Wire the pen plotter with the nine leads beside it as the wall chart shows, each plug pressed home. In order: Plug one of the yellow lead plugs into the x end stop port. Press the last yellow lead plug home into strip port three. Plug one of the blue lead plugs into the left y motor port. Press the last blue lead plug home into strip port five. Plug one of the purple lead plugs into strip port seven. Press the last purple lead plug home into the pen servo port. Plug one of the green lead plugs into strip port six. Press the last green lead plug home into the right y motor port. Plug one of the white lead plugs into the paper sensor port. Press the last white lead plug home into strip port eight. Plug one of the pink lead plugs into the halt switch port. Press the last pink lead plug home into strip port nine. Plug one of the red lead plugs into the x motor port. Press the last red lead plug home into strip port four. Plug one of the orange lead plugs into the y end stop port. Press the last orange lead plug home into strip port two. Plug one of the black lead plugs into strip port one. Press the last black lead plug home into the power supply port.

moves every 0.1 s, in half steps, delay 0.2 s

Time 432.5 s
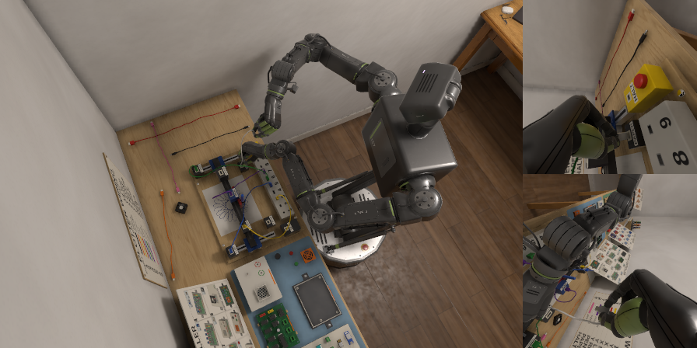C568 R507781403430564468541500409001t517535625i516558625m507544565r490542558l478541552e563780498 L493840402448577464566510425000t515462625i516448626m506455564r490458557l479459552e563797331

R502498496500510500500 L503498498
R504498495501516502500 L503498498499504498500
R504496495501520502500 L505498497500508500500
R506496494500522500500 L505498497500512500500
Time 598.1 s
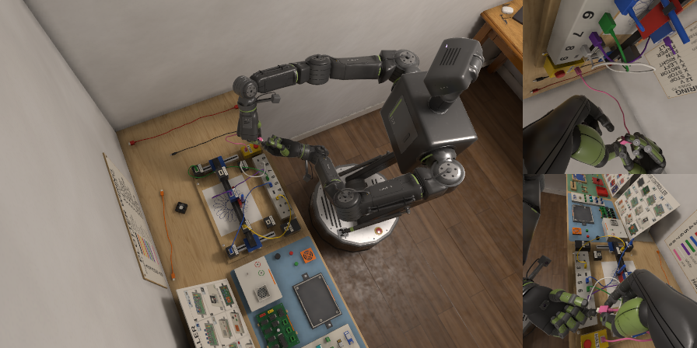C568 R510799407528595514483520403000t515537624i516558625m507545563r490543556l478542551e562765460 L518809407433426501572435476008t515470625i515436625m506457573r490460565l479461559e585791341

R502512503499496505500 L517490462534494480500
R504524507496492509500 L507484468541492476500
R504530511494490513500 L503480473543492475500e507492473
R503532510491488517500e500530544 L499478475543494475500e505488474
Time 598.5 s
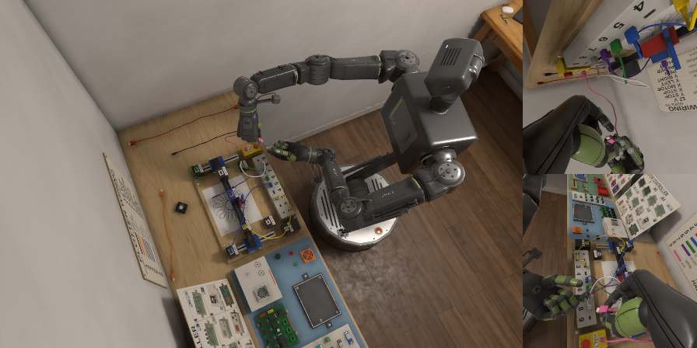C568 R510801407525596514484519403000t515537624i516558625m507545563r490543556l478542551e562766460 L523809399425435485565433465008t515470625i515436625m506457574r490460566l479461559e588793335

R505532509492484521500 L494474471545494474500
R509534507489482525500 L493472469544492472500
R509536504488480528500 L490470467542492473500
R509536504487478529500 L488472468543494475500
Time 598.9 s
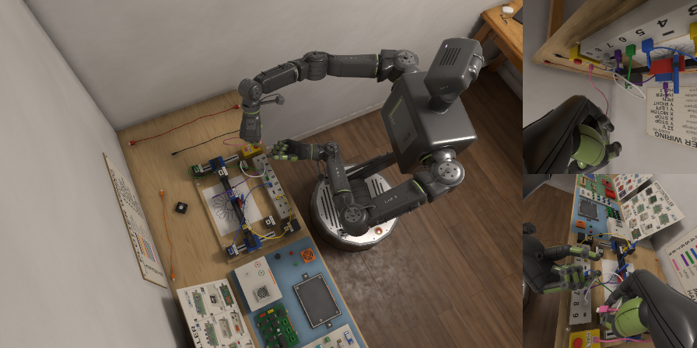C568 R509809409511599511492511401000t515537624i516558625m507545563r490543556l478542551e562773470 L522806392416460464554435446008t515470625i515436625m506457574r490460566l479461559e590791328

R509532504485478530500 L487472466543492475500
R511532503486478531500 L489472465545492474500
R512534500488478530500 L489474462545494474500
R512538500487478529500 L491476461542494473500
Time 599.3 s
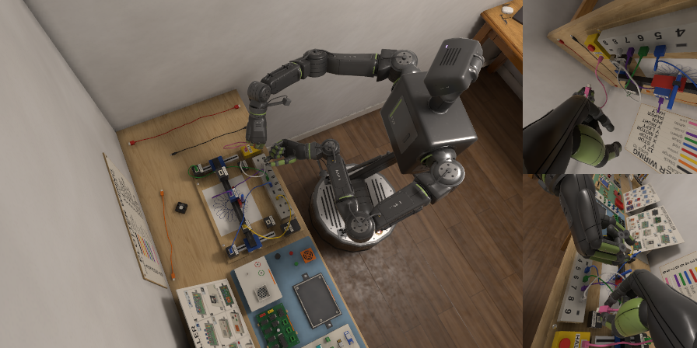C568 R510817410488599500507501400000t515537624i516558625m507545563r490543556l478542551e564783482 L519802384413491451545446429008t515470625i515436625m506457574r490460566l479461559e592789322

R510542501487478529500 L493478460542492473500e516478468
R510544501488480528500 L494482459542492473500
R509544499491482524500 L498484457543494475500
R507544500492484518500t502512496i502486495 L501488455543494475500
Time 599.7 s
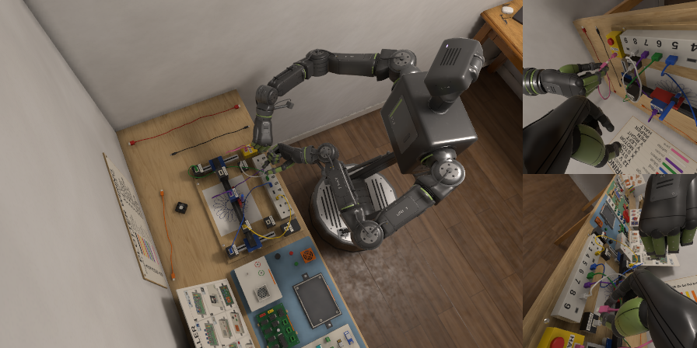C568 R511825409468594487524495403000t515537624i516558625m507545563r490543556l478542551e569792490 L517798376417525449540462416008t515470625i515436625m506457574r490460566l479461559e595785314

R506540499493488516500 L504492451542494473500
R504534500494492510500 L506496450540494474500
R504528500497496506500 L509498453536494479500
R504518500499498503500 L511502456531494482500
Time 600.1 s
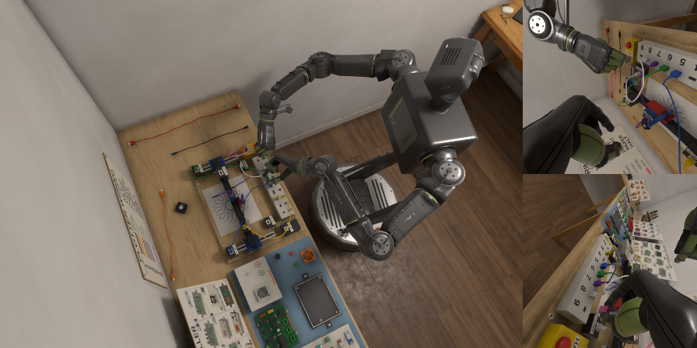C568 R512835409457588478534493406000t515536624i516558625m507545563r490543556l478542551e574800494 L517798367427555459538483409008t515470625i515436625m506457574r490460566l479461559e601783306

R503508501 L513504460526496485500
R503500501 L514508464519496489500
L515508470512498493500
L513506478
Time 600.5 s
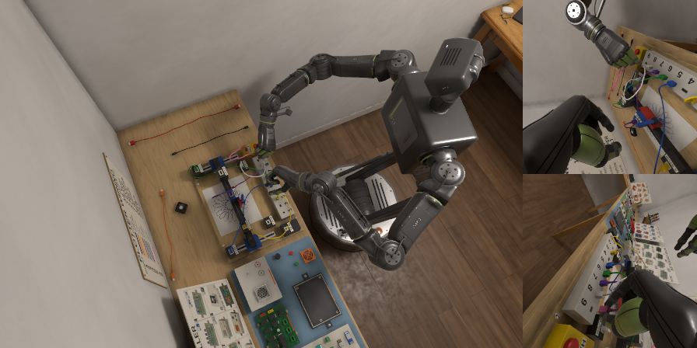C568 R512838409456587476536493407000t515536624i516558625m507545563r490543556l478542551e575803494 L520799358437572470540498409008t515470625i515436625m506457574r490460566l479461559e608783299

L508502490501500497500
hold
hold
hold
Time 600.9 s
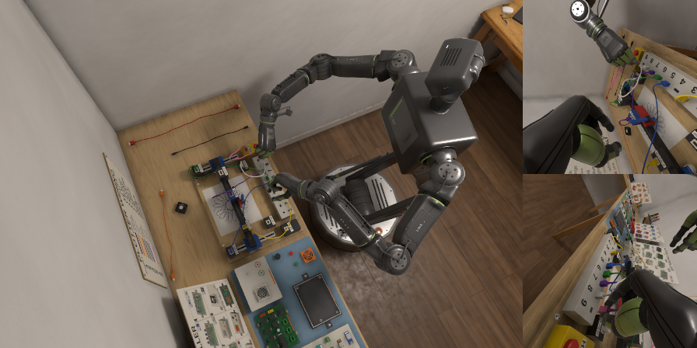C568 R512838409456587477536493407000t515536624i516558625m507545563r490543556l478542551e575803494 L521801354439575473541500409008t515470625i515436625m506457574r490460566l479461559e613784296

hold
hold
R500498500 L502498503
hold
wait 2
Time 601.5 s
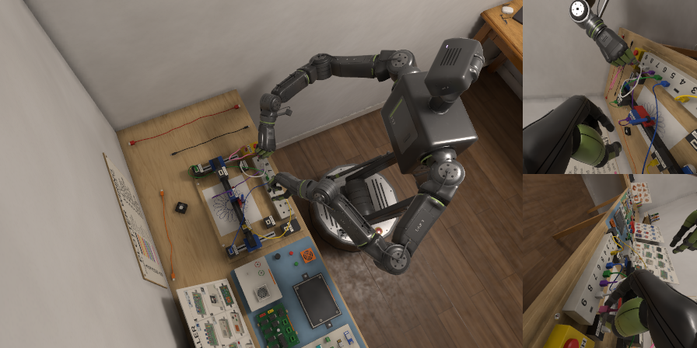C568 R512838409456587477536493407000t515536624i516558625m507545563r490543556l478542551e575803494 L521801354439575473541500409008t515470625i515436625m506457574r490460566l479461559e612784296

hold
R502500499502498499500
R501504497502496496500
R500508496504496495500
R500510496506496494500
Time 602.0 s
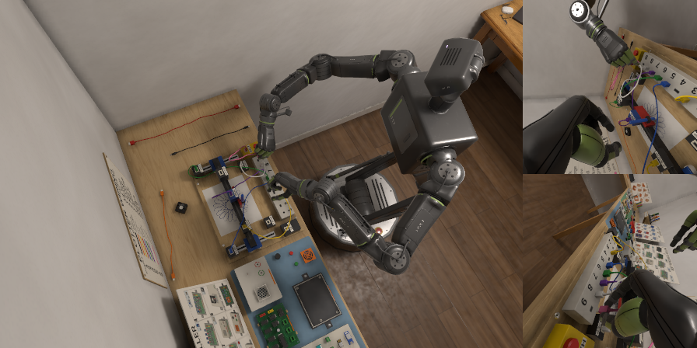C568 R512838409456587477536493407000t515536624i516558625m507545563r490543556l478542551e575802493 L521801354439575473541500409008t515470625i515436625m506457574r490460566l479461559e612784297

R498508497506496494500
R498506497504496495500
hold
hold
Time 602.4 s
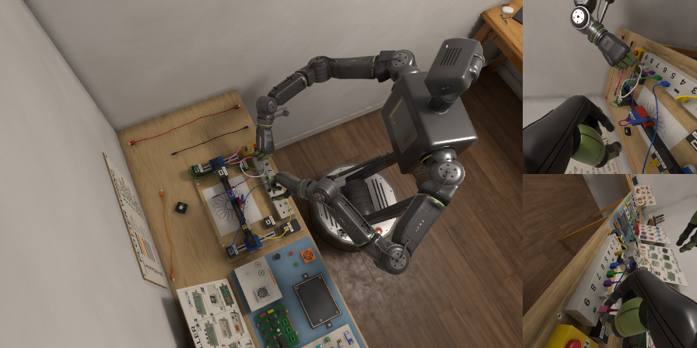C568 R511841408461590479539495408000t515536624i516558625m507545563r490543556l478542551e573802489 L521801354439575473541500409008t515470625i515436625m506457574r490460566l479461559e612784297

hold
hold
R503500501503500501500
R503502501
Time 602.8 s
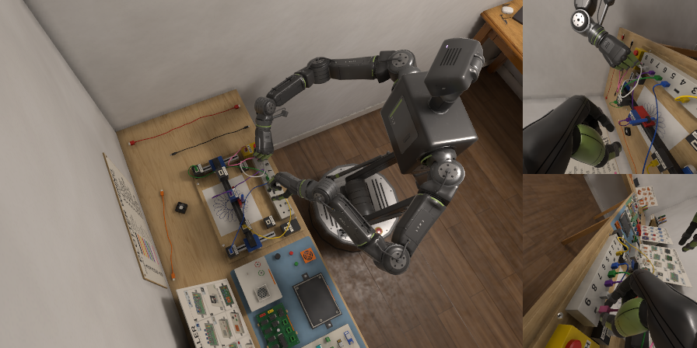C568 R511841407462590479540496408000t515536624i516558625m507545563r490543556l478542551e572801488 L521801354439575473541500409008t515470625i515436625m506457574r490460566l479461559e612784297

R503506501500502500500
R504508502497504499500
R502506503
R502506503500502500500
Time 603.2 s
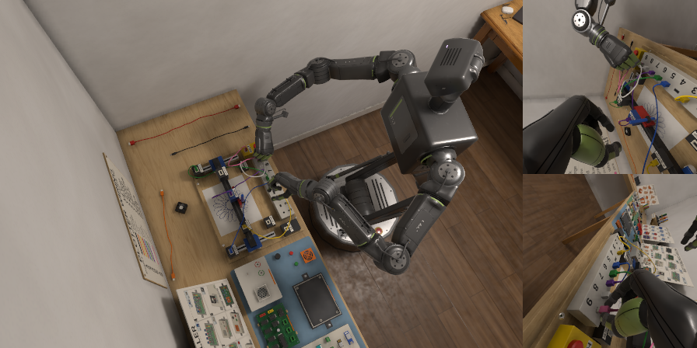C568 R511842407462590480539496408000t515536624i516558625m507545563r490543556l478542551e572802488 L521801354439575473541500409008t515470625i515436625m506457574r490460566l479461559e612784297

hold
hold
R502508503499504498500t502513496i503485494
R502510503499506498500t502514496i503484494
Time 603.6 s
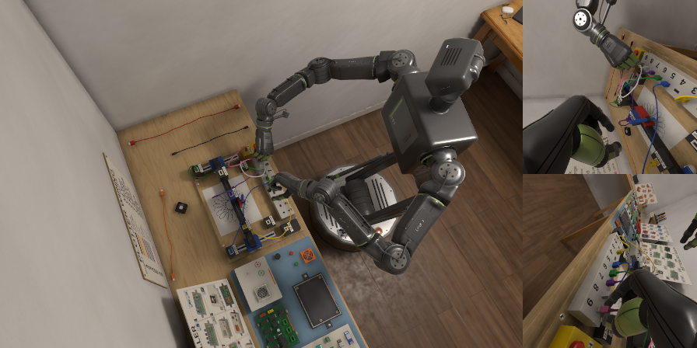C568 R511842407461590480538495408000t514537624i516558625m507545563r490543556l478542551e573802489 L521801354439575473541500409008t515470625i515436625m506457574r490460566l479461559e612784297

R502510503499504498500
Rt503515495
hold
R503510505 L501498502
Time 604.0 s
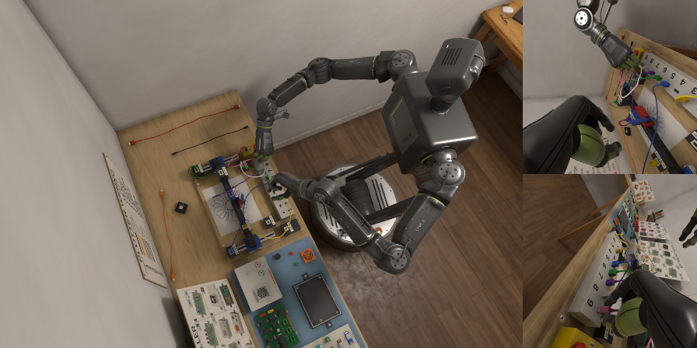C568 R511843407461590480536494407000t513536624i516558625m507545563r490543556l478542551e573803489 L521801354439575473541500409008t515470625i515436625m506457574r490460566l479461559e612784297

hold
R502508503t505514495
hold
R503508505
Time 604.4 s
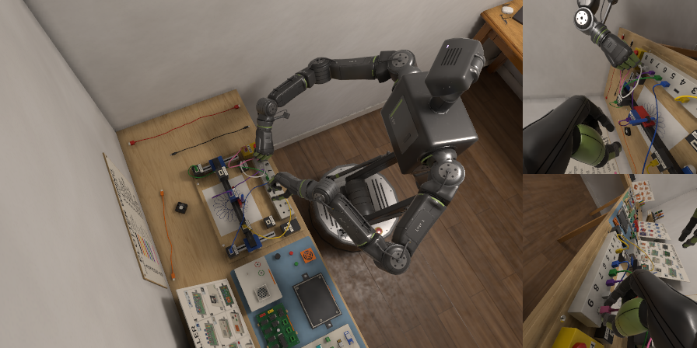C568 R511843407461590479536494407000t513537624i516558625m507545563r490543556l478542551e573803489 L521801354439575473541500409008t515470625i515436625m506457574r490460566l479461559e612784297

hold
R500508504
hold
hold
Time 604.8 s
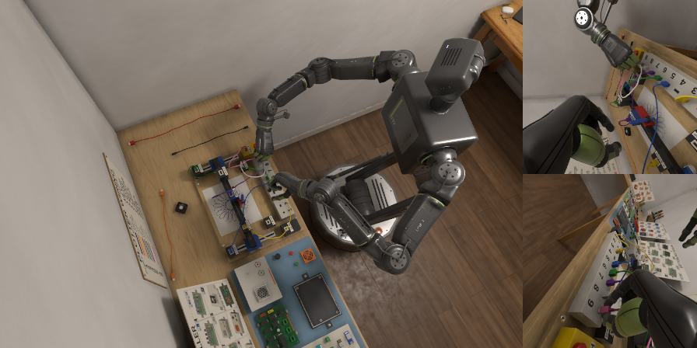C568 R511843407461590479536494407000t513537624i516558625m507545563r490543556l478542551e573803489 L521801354439575473541500409008t515470625i515436625m506457574r490460566l479461559e612784297

Rt506514496
hold
Rt506516495i503483493
R503512505t506517494i503482493
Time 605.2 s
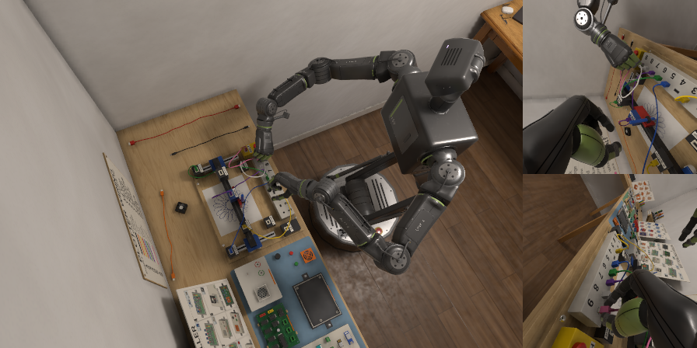C568 R511843407461590479536494407000t514537624i516558625m507545563r490543556l478542551e573803489 L521801354439575473541500409008t515470625i515436625m506457574r490460566l479461559e612784297

R503516505
R501518506
hold
R502516508503498498500
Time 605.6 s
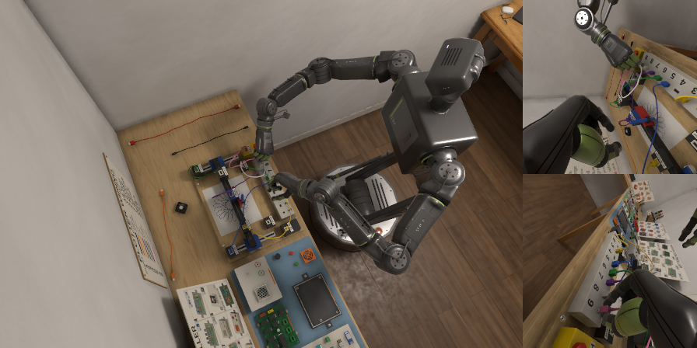C568 R511843407461590479536494407000t514537624i518558625m507545563r490543556l478542551e574803489 L522801354439575473541500409008t515470625i515436625m506457574r490460566l479461559e612784297

hold
R503516505
R502516503
R503516505
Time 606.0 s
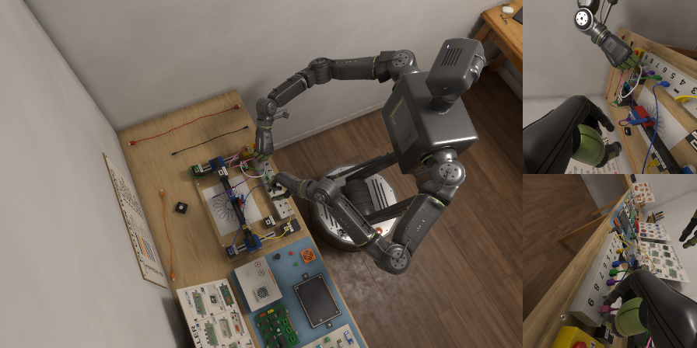C568 R511843408461590479536494407000t514537624i518558625m507545563r490543556l478542551e573803489 L521801354439575473541500409008t515470625i515436625m506457574r490460566l479461559e612784297

R504516507
hold
Rt507517494
hold
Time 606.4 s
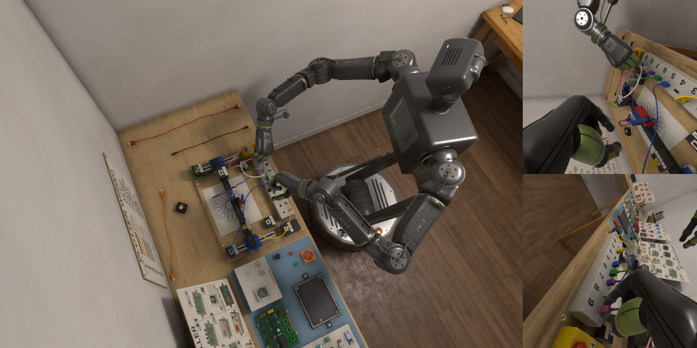C568 R511843408461590479536494407000t514537624i518558625m507545563r490543556l478542551e573803489 L521801354439575473541500409008t515470625i515436625m506457574r490460566l479461559e612784297

hold
R501516506501506497500
R501514506498510497500e504502507
R500514504496516498500
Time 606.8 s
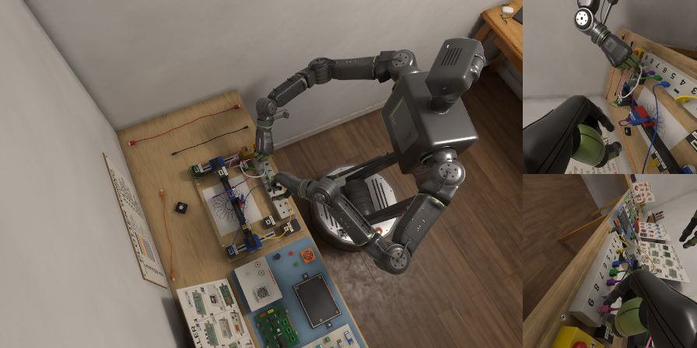C568 R511843408461590479536494407000t515537624i518558625m507545563r490543556l478542551e573803489 L521801354439575473541500409008t515470625i515436625m506457574r490460566l479461559e612784297

R500514504498518497500
R503514505498504497500
R504514507501490497500t502518494
R503516505502498499500
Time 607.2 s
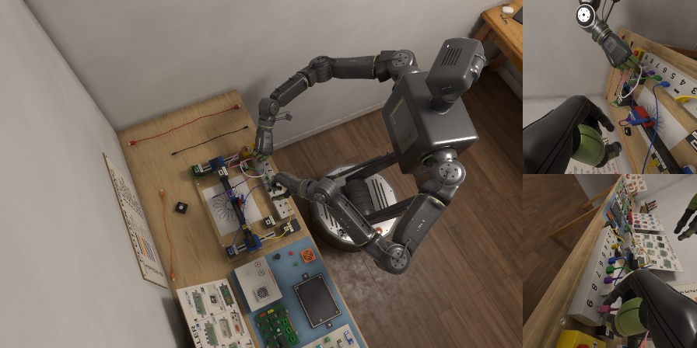C568 R511843408461590480526491404000t515537624i518558626m507545563r490543556l478542551e574803491 L521801354439575473541500409008t515470625i515436625m506457574r490460566l479461559e612784297

R501514502502510499500
R503514505502502499500
R504514507502490499500
hold
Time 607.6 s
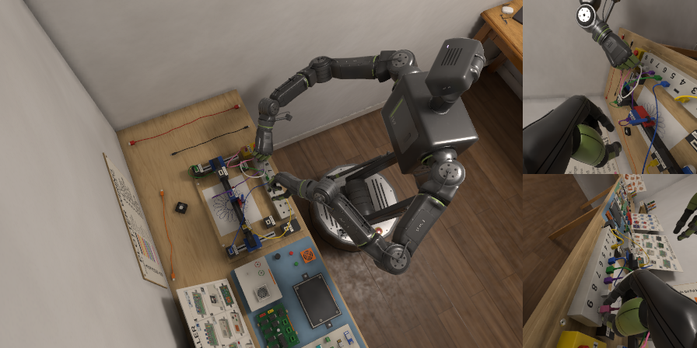C568 R511843407461590480526490404000t513538624i518559626m507545563r490543556l478542551e575804491 L521801354439575473541500409008t515470625i515436625m506457574r490460566l479461559e612784297

R501512506502502499500
R503512505502506499500
hold
hold
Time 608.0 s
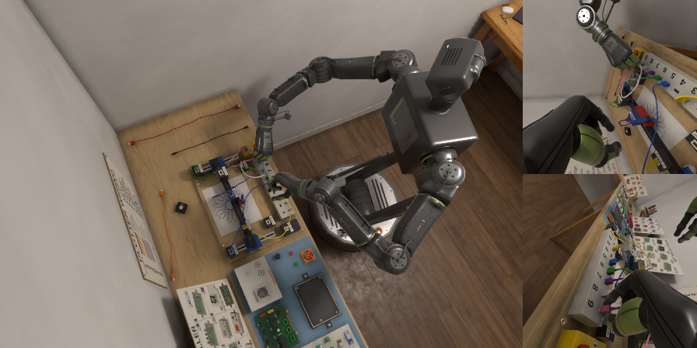C568 R511843408461590479529490405000t512539624i518559626m507545563r490543556l478542551e574804491 L521801354439575473541500409008t515470625i515436625m506457574r490460566l479461559e612784297

R500514507498500497500
R501514509494502494500t504517493i501480492
R499514510491504493500
R499514510491506493500
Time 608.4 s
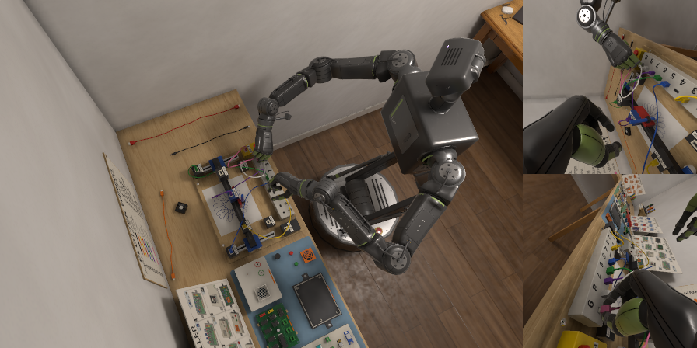C568 R511843408462590477528488405000t512539624i518559626m507545563r490543556l478542551e575804491 L522801354439575473541500409008t515470625i515436625m506457574r490460566l479461559e612784297

R501514509495498496500
R503512510499490498500
R501512506502498499500
R502512503502508499500
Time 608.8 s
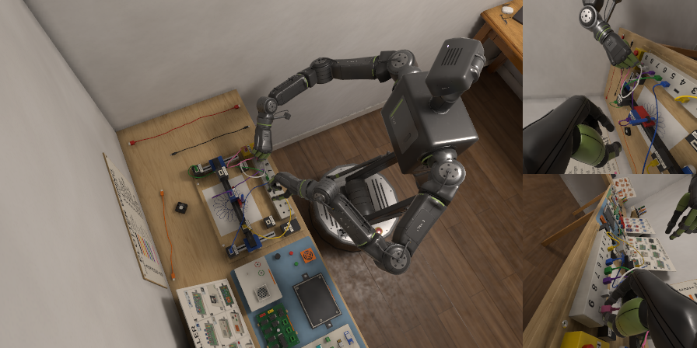C568 R511844408465589472528481406000t511539623i515560626m507545563r490543556l478542551e576806491 L521801354439575473541500409008t515470625i515436625m506457574r490460566l479461559e612784297

R503512505502502499500
R504512507503492501500
R501512506503494501500
R500512504502502499500
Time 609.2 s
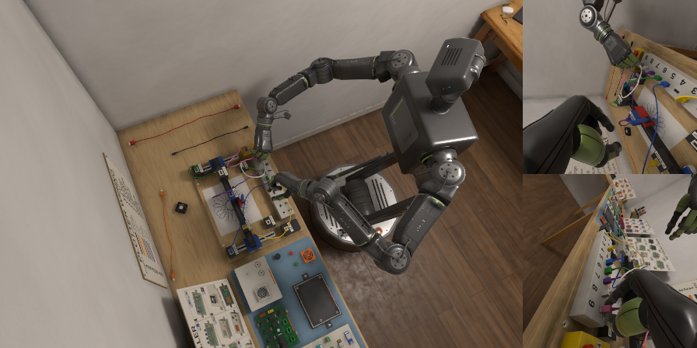C568 R511844408465589472528481406000t511539623i515560626m507545563r490543556l478542551e576806491 L522801354439575473541500409008t515470625i515436625m506457574r490460566l479461559e612784297

hold
R501512506502504499500
hold
hold
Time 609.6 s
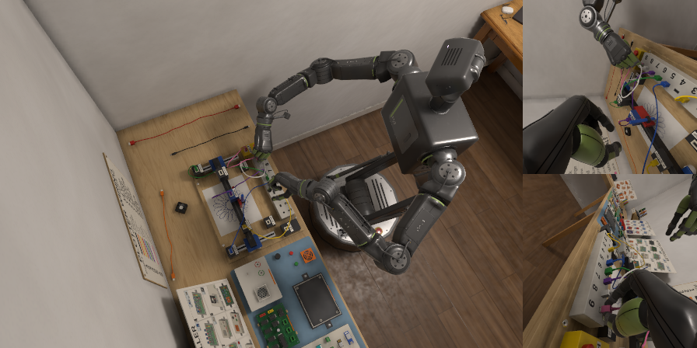C568 R511844408464589472528481406000t511539623i515560626m507545563r490543556l478542551e576806491 L522801354439575473541500409008t515470625i515436625m506457574r490460566l479461559e612784297

R501506502t504514495i504480492
R502502499t503510497i503486495
R502498499t501503499i501495499
R502496499t500499500i499502500
R502496499504498502500t499498500i498504500
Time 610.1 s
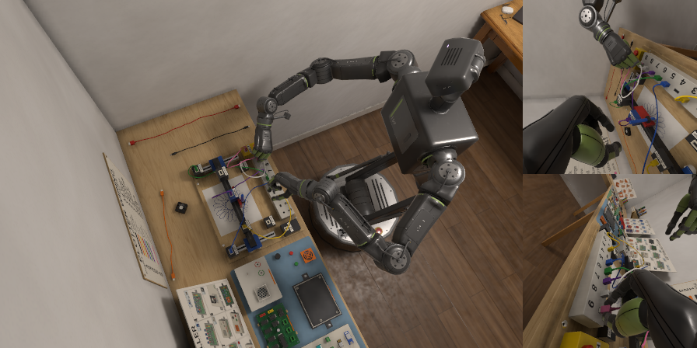C568 R511843408464589472527482405000t512539623i517559626m507545563r490543556l478542551e576806491 L521801354439575473541500409008t515470625i515436625m506457574r490460566l479461559e612784297

R503494498504496507500t500498500e493490500
R503492498505494509500i499502500
R504492500507494512500
R504490500506494515500t501498500m500500502r500499502l500499501
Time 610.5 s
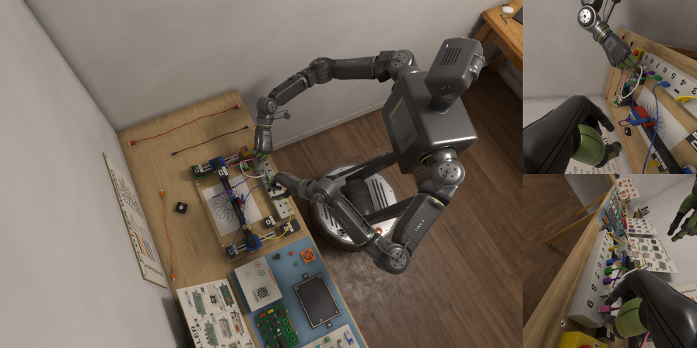C568 R511843407463589474529484405003t511536624i515562626m507545563r490543556l478542551e575805491 L521801355439575473541500409008t515470625i515436625m506457574r490460566l479461559e612784297

R504492500507492517500t502498500m500500504l500500503
R503492498509492516500t502498500i500500499r500497503
R503490498509492516500m500501503r500498503
R504492500508494514500t501499500m500500502r500498503l500500502
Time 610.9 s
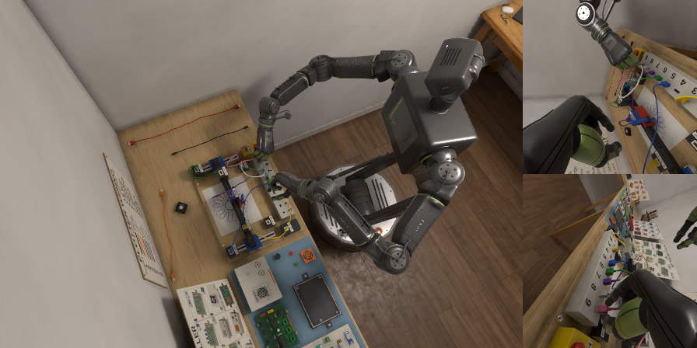C568 R511842407455586476535492406005t512534624i515563626m507545565r490542557l478541552e575803493 L521801355439575473541500409008t515470625i515436625m506457574r490460566l479461559e612784297

R504492500507494512500m499500502
R504494500505496509500t501499501i500500501m499498505r500500502l501498503
R503494501504496507500r500500502l501498503
Rm500499504r500500502l500499502
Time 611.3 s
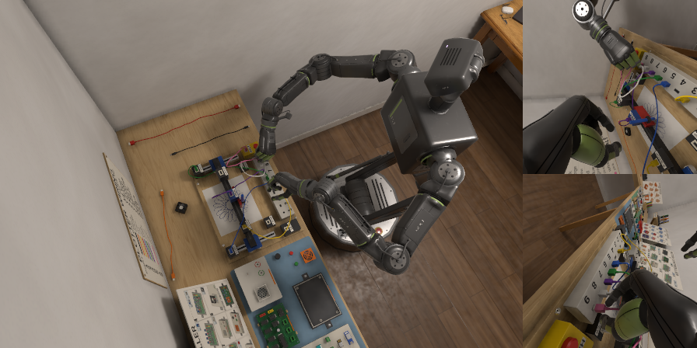C568 R511840407448583479539502408005t514533624i515562625m507545568r490540561l478541555e575802493 L521801354439575473541500409008t515470625i515436625m506457574r490460566l479461559e612784297

Rm500500502r500500502l500500502
R503498501m500500502r500500502
Rr500500502
Rr500500502
R504496500l501499501
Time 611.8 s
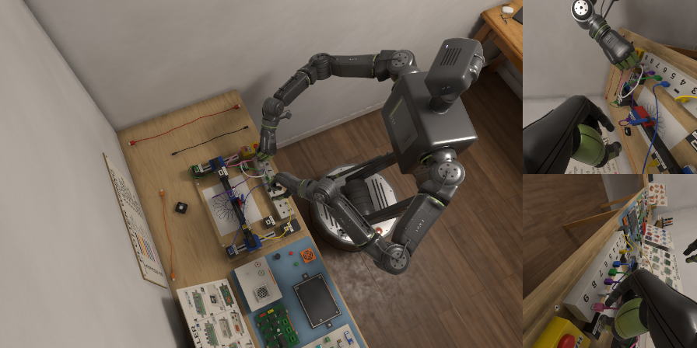C568 R511840407446582480541505409005t514532625i516562626m506543573r490540564l478540559e574802493 L521801354439575473541500409008t515470625i515436625m506457574r490460566l479461559e612784297

Rt500506500i500494500
R503496501501500502500
Rt501506500i501494500
Rt501506500i501493500
Rt500505500i501494499
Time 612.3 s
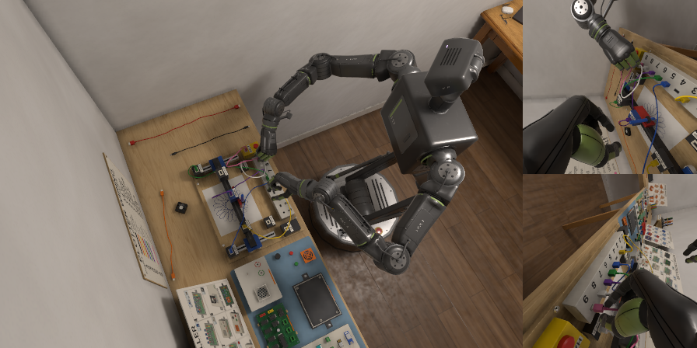C568 R511840407446581480541505409000t514536625i516558626m506543574r490540566l479539560e574802494 L521801354439575473541500409008t515470625i515436625m506457574r490460566l479461559e612784297

Rt500506500i501494499
R503498501t500507499i501493498
Rt500507499
Rt501504498i501494498
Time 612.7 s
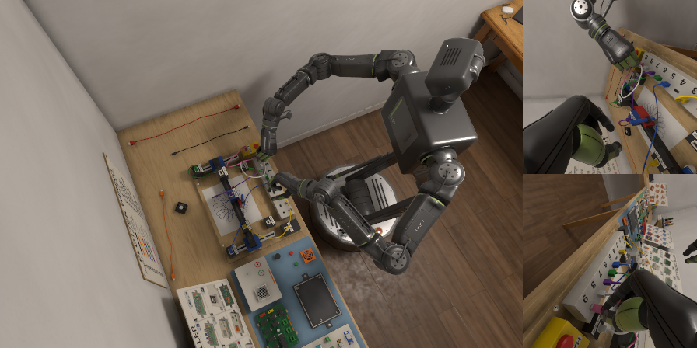C568 R511839407445581480541505409000t515540625i516555626m506543574r490540566l479539560e574802494 L521801354439575473541500409008t515470625i515436625m506457574r490460566l479461559e612784297

Rt501508497i502489497m500500498r500501498l500500498
Rt501509496i502487496m500500497r500500497
Rm500500497l501500497
R501500502m500500497r500500497
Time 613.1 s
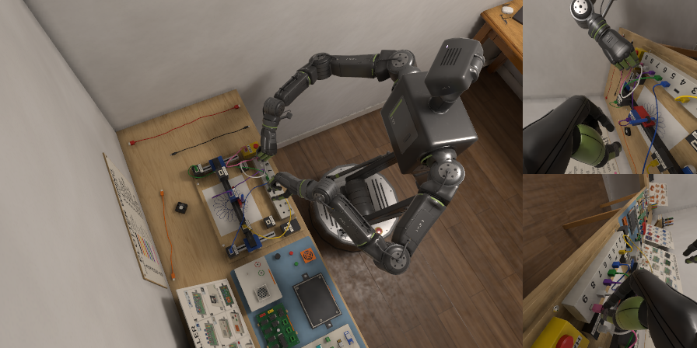C568 R511839407445581480541505409000t515541625i516555627m506543574r490540565l479539559e574801494 L521801354439575473541500409008t515470625i515436625m506457574r490460566l479461559e612784297

Rt500508497i501491497m500500497r500500497l501501497
Rt500507498i501493498m500500497
Rt500506498r500501498l500501498
Rm500501499
